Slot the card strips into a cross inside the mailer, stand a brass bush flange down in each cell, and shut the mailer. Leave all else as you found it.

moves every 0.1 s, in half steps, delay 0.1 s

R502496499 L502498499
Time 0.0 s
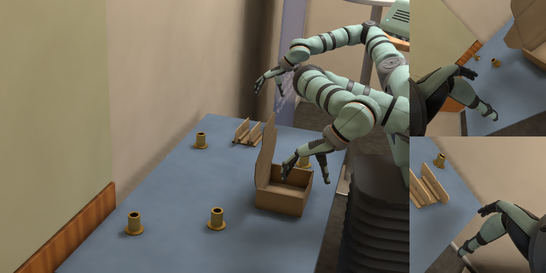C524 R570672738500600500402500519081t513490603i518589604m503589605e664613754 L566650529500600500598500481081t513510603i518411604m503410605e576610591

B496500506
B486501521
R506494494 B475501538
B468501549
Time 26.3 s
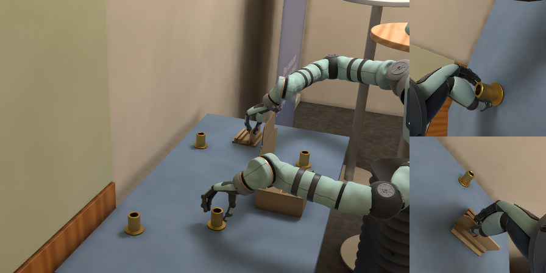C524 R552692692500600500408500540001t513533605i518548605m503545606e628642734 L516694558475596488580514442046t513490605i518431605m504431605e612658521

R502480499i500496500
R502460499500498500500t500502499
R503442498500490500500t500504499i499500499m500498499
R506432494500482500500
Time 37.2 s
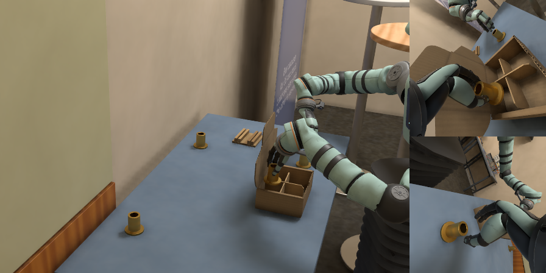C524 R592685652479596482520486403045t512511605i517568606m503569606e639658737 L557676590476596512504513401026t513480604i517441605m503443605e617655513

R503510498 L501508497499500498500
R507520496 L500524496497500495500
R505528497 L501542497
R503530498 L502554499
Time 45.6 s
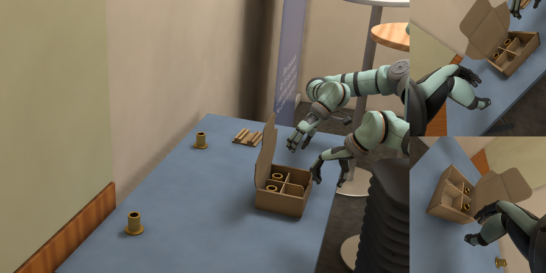C524 R582676629477597509422487438039t513514604i518565605m503565605e611656710 L586662548500600500591500458039t513486604i518435605m503435605e658619484

R477500586502518499500
R442502573502516499500 L501498502
R420502558503514501500
R412500551503514501500
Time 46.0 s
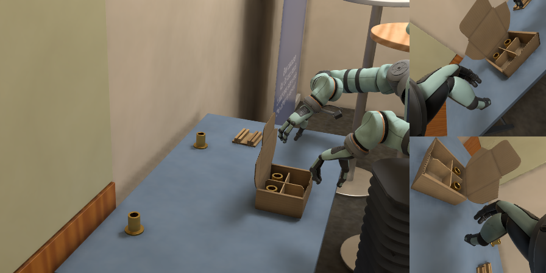C524 R575677646479597512415488448039t513514604i518565605m503565605e620654723 L586662549500600500591500458039t513486604i518435605m503435605e658619484

R411500550501512502500
R413500549499512503500
R411500550501512502500
R411500550502512503500
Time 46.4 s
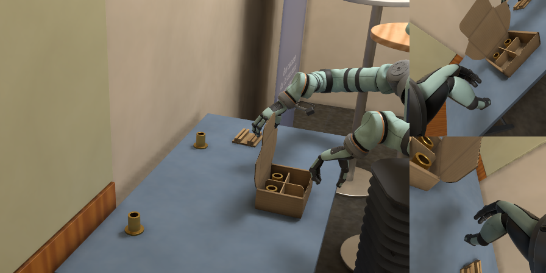C524 R555677657480597515411488457039t513514604i518565605m503565605e620653724 L586662548500600500591500458039t513486604i518435605m503435605e658619484

R412500547500512504500
R412500547499514503500
R410500548501514502500
R411500550502512503500
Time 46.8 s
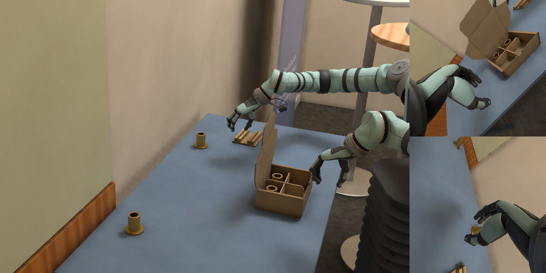C524 R534678668481597517407488466039t513514604i518565605m503565605e617652721 L586662549500600500591500458039t513486604i518435605m503435605e658619484

R413500549502512503500
R413500546502512503500
R417500544500512504500
R429506537500510504500
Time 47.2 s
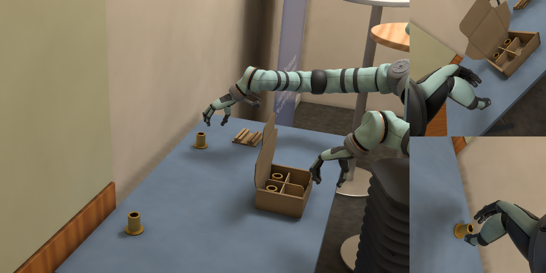C524 R515679678483597519404488474039t513514604i518565605m503565605e610650712 L586662549500600500591500458039t513486604i518435605m503435605e658619484

R447514527502510503500
R470522517502508503500
R490524506502504503500
R499516503
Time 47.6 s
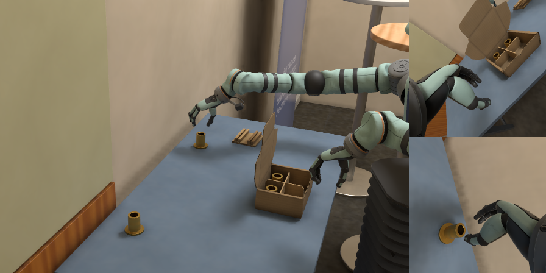C524 R504683683483596521403487480039t513514604i518565605m503565605e605648702 L586662548500600500591500458039t513486604i518435605m503435605e658619484

hold
hold
hold
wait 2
R503496498
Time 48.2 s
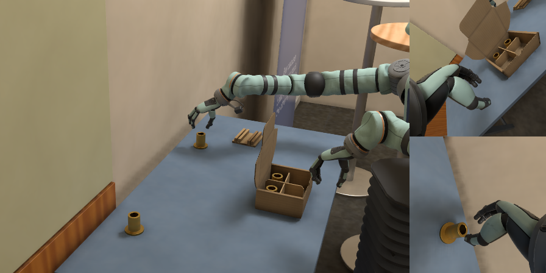C524 R504685683482596521403486480039t513514604i518565605m503565605e605649701 L586662548500600500591500458039t513486604i518435605m503435605e658619484

hold
hold
hold
R502510499t500496500i500503500m500504500
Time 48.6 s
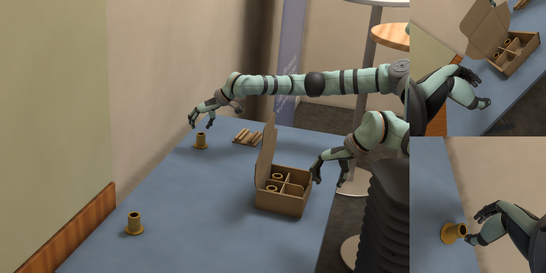C524 R504685683482596521403486480039t513514604i518565605m503565605e605649701 L586662548500600500591500458039t513486604i518435605m503435605e658619484

R502524499
R503530501
R504530500
R504524500500502500500
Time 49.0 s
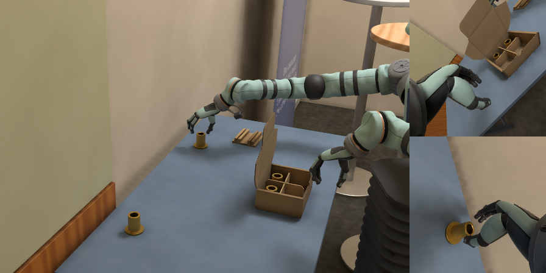C524 R504690683482596521403486480045t513510604i518568605m503569605e605651700 L586662548500600500591500458039t513486604i518435605m503435605e658619484

R503518501
R504508503
hold
hold
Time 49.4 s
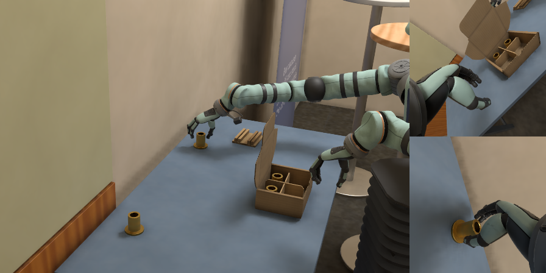C524 R504694683482596522403486481046t513510604i518568605m503569605e605653699 L586662548500600500591500458039t513486604i518435605m503435605e658619484

R503498501
hold
Rt500504500i500497500m500497500
Rt500509500i500492500m500491500
Rt500513500i500488500m500488500
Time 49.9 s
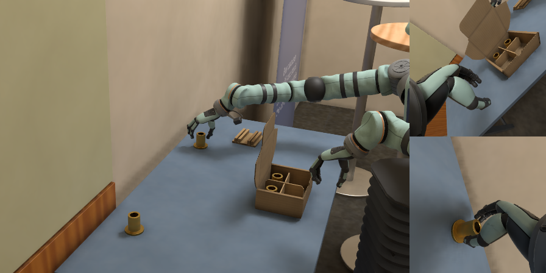C524 R504694683482596522403486481044t513511604i518567605m503568605e605653699 L586662548500600500591500458039t513486604i518435605m503435605e658619484

Rt500511500i500488500m500487500
Rt500500499i499500500m500501500
R503496501t501505498i499498498m500503498
Rt501512497i499494497m501501498
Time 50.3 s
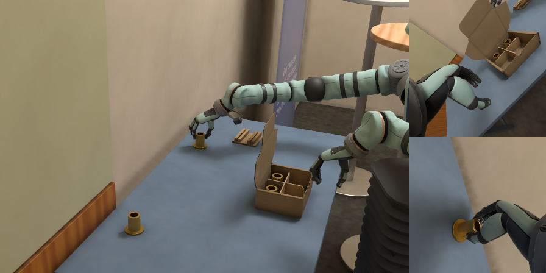C524 R504694683482596521403486481028t513518605i518559606m503558606e605653699 L586662548500600500591500458039t513486604i518435605m503435605e658619484

Rt501514497i500492498m501498499
Rt501514497i500489498m500495499
R504490500t501514497m500495499
R504486500i499488497m500495499
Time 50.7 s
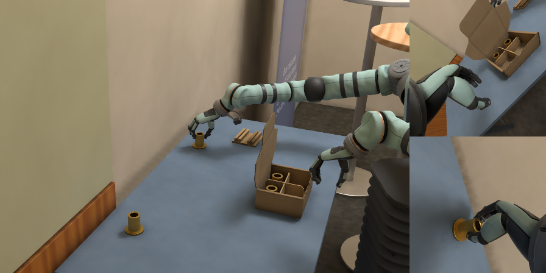C524 R504694683482596521403486481027t513520604i518560605m504559604e605653699 L586662548500600500591500458039t513486604i518435605m503435605e658619484

R503476501t501515496
R503466501
R504446500500496500500
R511430499500494500500
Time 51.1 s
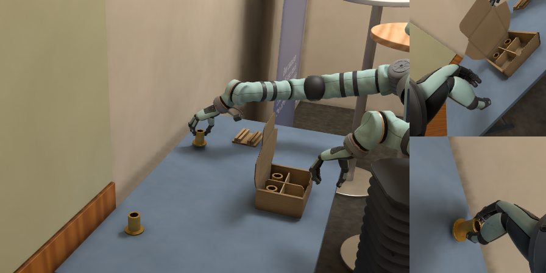C524 R504690683482596521403486481026t513520604i517559605m503558605e605651700 L586662548500600500591500458039t513486604i518435605m503435605e658619484

R528424489500492500500
R547428478500488500500
R567450465500486500500
R583476456500488500500e530508550
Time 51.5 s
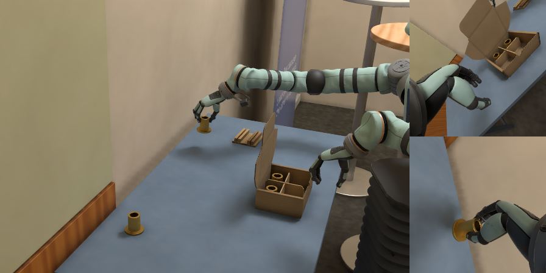C524 R509676680481596521404486475026t513520604i517559605m503558605e607648707 L586662548500600500591500458039t513486604i518435605m503435605e658619484

R591490454499488498500
R591496454498488497500
R590496452499490498500
R592496451499490498500
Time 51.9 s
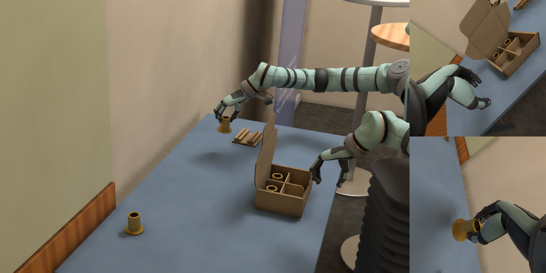C524 R527673670478596519407486466026t513520604i517559605m503558605e614650717 L586662549500600500591500458039t513486604i518435605m503435605e658619484

R590496452499488498500
R590496452499488498500
R590496452499490498500
R590496452499488498500
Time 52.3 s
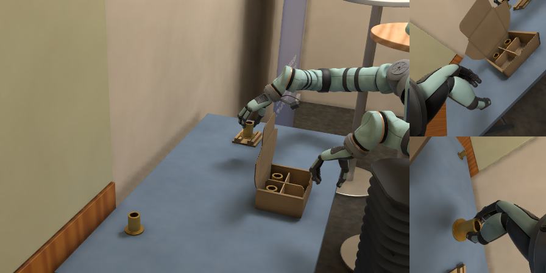C524 R547673660476596517410485458026t513520604i517559605m503558605e618651722 L586662548500600500591500458039t513486604i518435605m503435605e658619484

R590496452500488496500
R589496450501490497500
R586496445499488498500
R581496439499488498500
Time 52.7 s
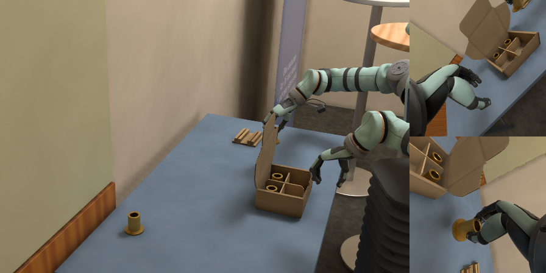C524 R566672649476596515414486451026t513520604i517559605m503558605e619652723 L586662549500600500591500458039t513486604i518435605m503435605e658619484

R567496426499488498500
R549496415499486498500
R528494407499486498500
R510494403500488500500
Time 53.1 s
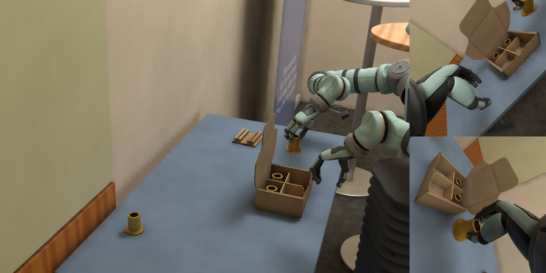C524 R580672633475596512419486443026t513520604i517559605m503558605e612652713 L586662549500600500591500458039t513486604i518435605m503435605e658619484

R498496405500488500500
R492496411499488498500
R492496424497490499500
R494500439498492501500
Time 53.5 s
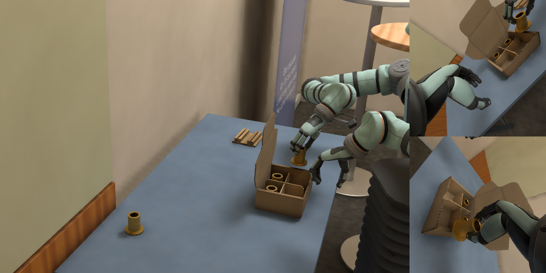C524 R580672612475596511424487436026t513520604i517559605m503558605e604652694 L586662548500600500591500458039t513486604i518435605m503435605e658619484

R497510463498494501500
R500516484498496501500
R501512497
hold
